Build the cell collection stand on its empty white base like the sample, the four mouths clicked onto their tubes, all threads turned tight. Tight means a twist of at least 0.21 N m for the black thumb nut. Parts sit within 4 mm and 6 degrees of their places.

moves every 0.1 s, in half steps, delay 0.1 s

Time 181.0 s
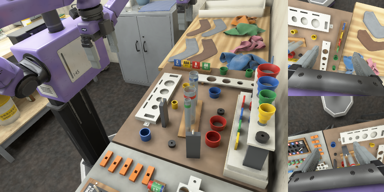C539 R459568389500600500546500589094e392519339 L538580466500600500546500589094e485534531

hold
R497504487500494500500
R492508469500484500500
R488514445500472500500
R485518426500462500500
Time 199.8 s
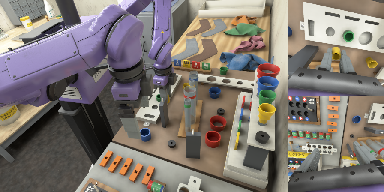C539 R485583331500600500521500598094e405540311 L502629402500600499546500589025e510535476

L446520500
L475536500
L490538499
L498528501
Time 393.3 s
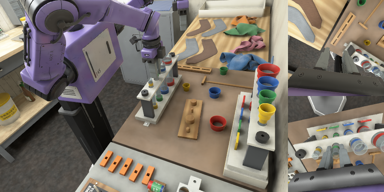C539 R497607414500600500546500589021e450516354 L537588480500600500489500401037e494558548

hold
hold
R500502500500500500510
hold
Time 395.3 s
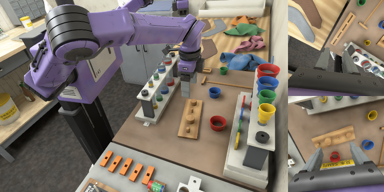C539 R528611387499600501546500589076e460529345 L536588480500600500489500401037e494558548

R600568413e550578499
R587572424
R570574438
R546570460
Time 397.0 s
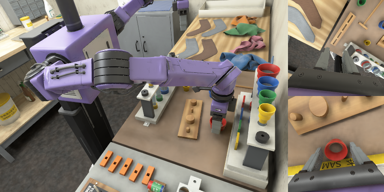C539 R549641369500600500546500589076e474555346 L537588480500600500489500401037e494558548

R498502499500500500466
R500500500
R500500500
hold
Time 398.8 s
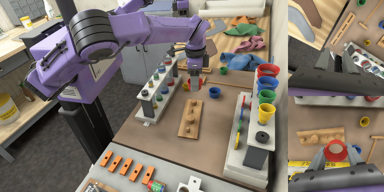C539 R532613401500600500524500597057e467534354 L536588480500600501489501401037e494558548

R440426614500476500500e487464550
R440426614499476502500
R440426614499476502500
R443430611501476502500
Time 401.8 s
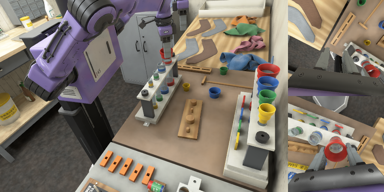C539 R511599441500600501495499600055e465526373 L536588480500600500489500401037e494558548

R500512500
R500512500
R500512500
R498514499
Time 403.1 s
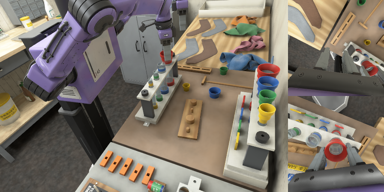C539 R511602441500600500495500600055e466527374 L536588480500600501489500401037e494558548

R500532500
R504502501500500500500
R502502501499500502500
hold
hold
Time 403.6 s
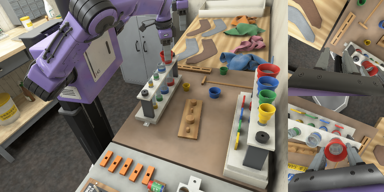C539 R511602441500600500495500600055e466527374 L536588480500600501489500401037e494558548

hold
hold
R498502499500500500512 L503504497500498500519
L522518487500490500500
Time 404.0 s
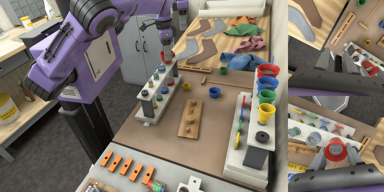C539 R511602442500600500495500600055e466527374 L536588480500600500489500401037e494558548

L544536475500480500500
L569558458500470500500
R501494498 L587574445500462500500
R501470498 L600584438500456500500
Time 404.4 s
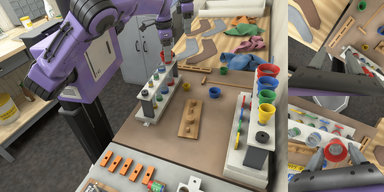C539 R511602442500600500495500600067e466527374 L542592477499600501497501400056e498557545

R499442496 L604588435501452498500
R496428482 L606588435499452498500e565510418
R489432462 L606588435499452496500e562520415
R481454424e471478430 L606588435499452498500e560526406
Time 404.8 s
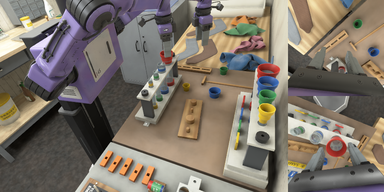C539 R511595441500600500495500600067e464524373 L558606467498600501523501403056e508557533

R475474392e464482401 L604588435499454498500e556530399
R469490368e455488382 L592590442499458498500
R466498358e445494380 L573588451501466496500
R464500358e439500380 L545578471501478496500
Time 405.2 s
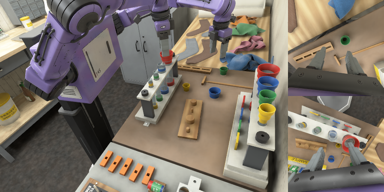C539 R508589426500600500495500600067e458521360 L575620457498600500547501411056e518561517

R461500359e434508385 L524562486
R463498360e428514390 L509540496499496498500
R464500358e423522394
R464500356e419528402
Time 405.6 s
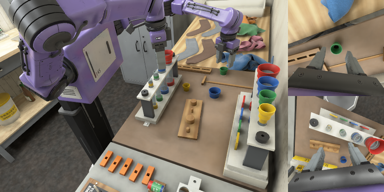C539 R502589403500600501495499600067e448521340 L581631453499600501555501416056e521566509

R464500356e415536407
R464500358e411540414
R464500358e412548420
R464500358e411554429
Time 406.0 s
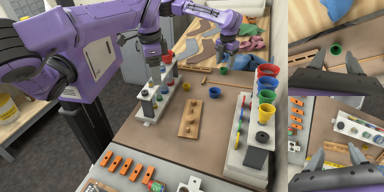C539 R497588380500600501495499600067e434527324 L581632453500600500555500416056e521566510

R464500356e412560435
R464500356e414564444
R464500356
R466500363
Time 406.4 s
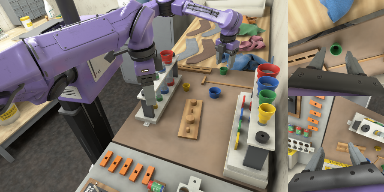C539 R491588357500600501495499600067e419536313 L581632453500600500555500416056e521566510

R470500374
R476500398
R481500424
R489500456
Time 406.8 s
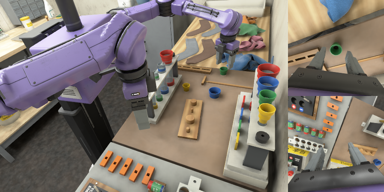C539 R486588337500600501495499600067e408546308 L581632453500600500555500416056e521566510

hold
hold
hold
hold
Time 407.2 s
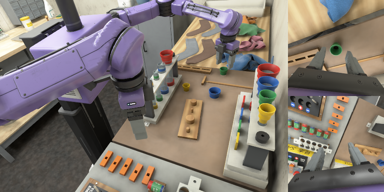C539 R485588331500600500495500600067e406548307 L581632453500600500555500416056e521566510

L500524500
L500546500
L499558502
L500552500
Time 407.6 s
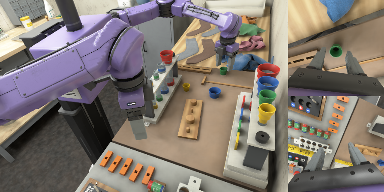C539 R485588331500600500495500600067e406548307 L581636453499600500555501416056e521567509

L500532500
hold
hold
L499500502500502500466
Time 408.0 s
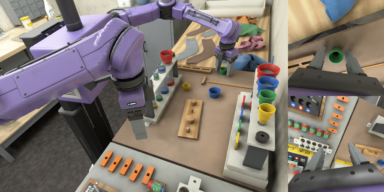C539 R485588331500600500495500600067e406548307 L581642453499600500555500416056e521570509

hold
hold
L500500500
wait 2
L497472497
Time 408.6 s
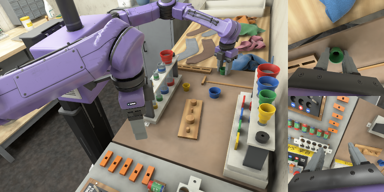C539 R485588331500600500495500600067e406548307 L581642453499600500554500416036e521570509

L487444494
L462424481e489464524
L430422469e488462528
L402428455e486460529
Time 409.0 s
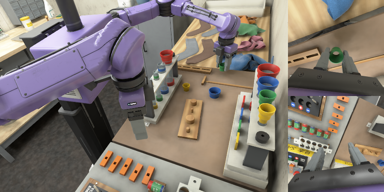C539 R485588331500600500495500600067e406548307 L578634451500600500554500416036e520566510

L390430448e485458525
L383434444
L381434443
L380436445
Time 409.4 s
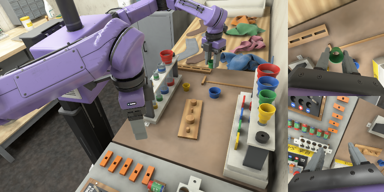C539 R485588331500600500495500600067e406548307 L561622443500600500554500416036e518560515

L380434445
L378434445e492454485
L379434443
L379434443
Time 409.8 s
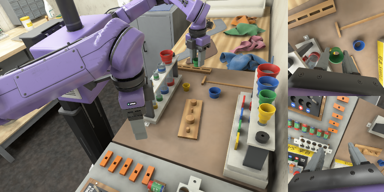C539 R485588331500600500495500600067e406548307 L541612434500600500554500416036e516552514

L381436443
L381434443
L381434443
L381434443e480442449
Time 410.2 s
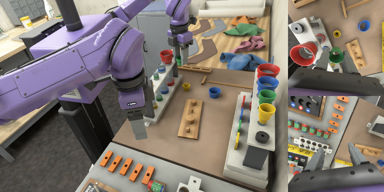C539 R485588331500600500495500600067e406548307 L522601425500600500554500416036e514543509

L382438446e477444446
L393448451e479452449
L410462457e481460456
L437490471e490480466
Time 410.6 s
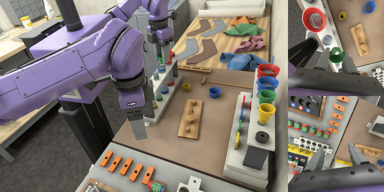C539 R485588331500600500495500600067e406548307 L504591416500600500554500416036e511533501

L462516481
L481534493
L493536496
L498526499
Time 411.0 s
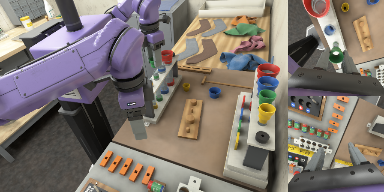C539 R485588331500600500495500600067e406548307 L497593413499600501554501416036e510531496

hold
hold
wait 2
L500502500
L500504500
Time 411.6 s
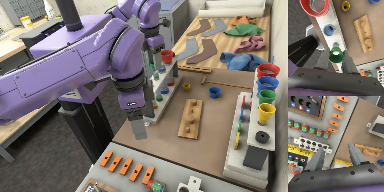C539 R485588331500600500495500600067e406548307 L497596413499600500554501416036e511532495

L499508502501498498500
L499510502
L499512502
L500512500
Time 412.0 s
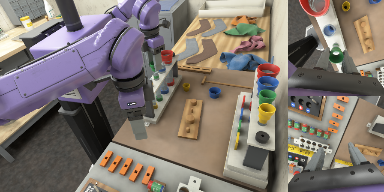C539 R485588331500600500495500600067e406548307 L497597413500600501555500416036e511532495

L500512500
L500512500
L500514500
L500514500
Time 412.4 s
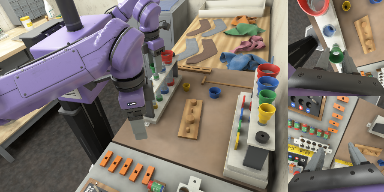C539 R485588331500600500495500600067e406548307 L497599413500600501555500416036e511533495

L500514500
L500512500
L500512500
L500512500
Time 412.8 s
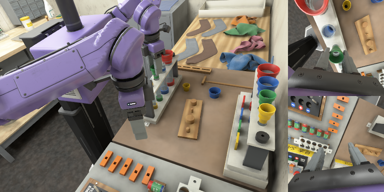C539 R485588331500600500495500600067e406548307 L497601413500600501555500416036e512533495

L500512500
L499514502
L500516500
L502520501e509514498
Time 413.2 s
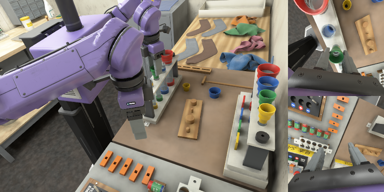C539 R484588331500600500495500600067e406548307 L497602413500600500555500416036e512534494

L502522501
L502524501
L502526501
L502528501
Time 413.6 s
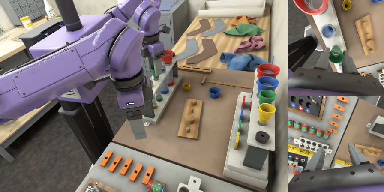C539 R484588331500600500495500600067e406548307 L497602413501600500555500416036e512535494

L500528500
L500528500
L501530502
L501534502
L502502501
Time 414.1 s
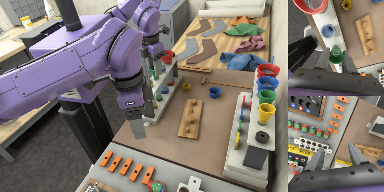C539 R484588331500600500495500600067e406548307 L497603413501600500555499416036e512535494

hold
L502498499
hold
hold
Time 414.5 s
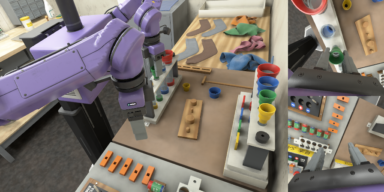C539 R485588331500600500495500600067e406548307 L497603413500600501555501416036e512535494

hold
L499500502500500500511
hold
R500502500
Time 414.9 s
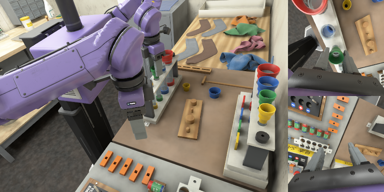C539 R485588331500600500495500600067e406548307 L497603413500600501555500416047e512534494

hold
L500484500
L500454500
L506432500
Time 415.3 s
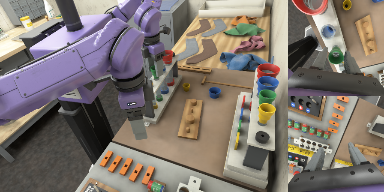C539 R485588331500600500495500600067e406548307 L497603413500600501555501416047e512534494

L516426500e485480510
L543450501
L581486501
L610524500500502500521
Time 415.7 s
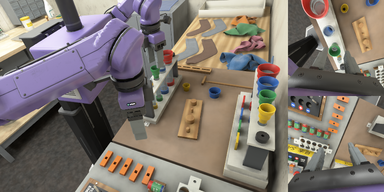C539 R484588331500600500495500600067e406548307 L499592413500600500555500416047e510531496

L626554503e534554503
L628572503e537564500
L626580503e536568495
L626584503e532568490
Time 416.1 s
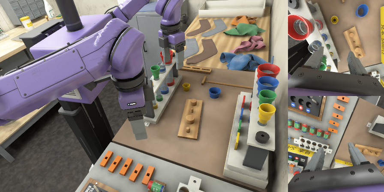C539 R485588331500600500495500600067e406548307 L518598413500600500554501416068e514538497

L626584503e529566485
L626584501e526568480
L626586501
L618588501
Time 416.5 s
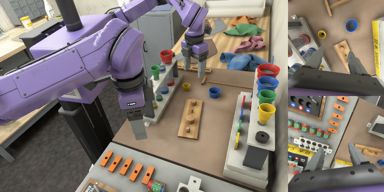C539 R485588331500600500495500600067e406548307 L538611413499600501554501416068e519549495

L603590503
L574586501
L544574499
L519554499
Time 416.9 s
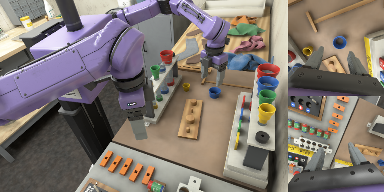C539 R485588331500600500495500600067e406548307 L556625414499600501554501416068e522559489

L506530500
hold
L500504500
hold
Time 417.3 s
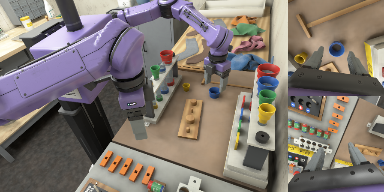C539 R485588331500600500495500600067e406548307 L558632414500600500554500416068e522562488

hold
L501524498e502520501
L501546496498500501500
L501558498
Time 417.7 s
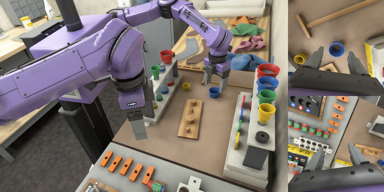C539 R485588331500600500495500600067e406548307 L558632414500600500554500416068e522562488

L502554499
L500536500
hold
hold
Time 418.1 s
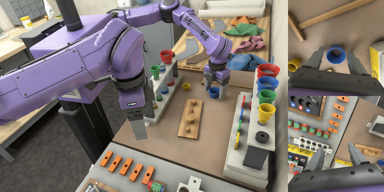C539 R485588331500600500495500600067e406548307 L558641413499600499554500416068e523568487

L500500500500500500466
hold
hold
hold
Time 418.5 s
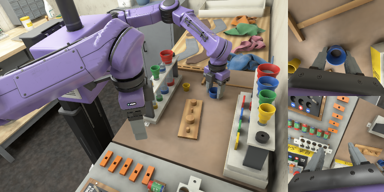C539 R485588331500600500495500600067e406548307 L558642413500600499554500416048e523568487

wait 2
L493468502
L484436504
L458408511e495446536
L427400518e491440549
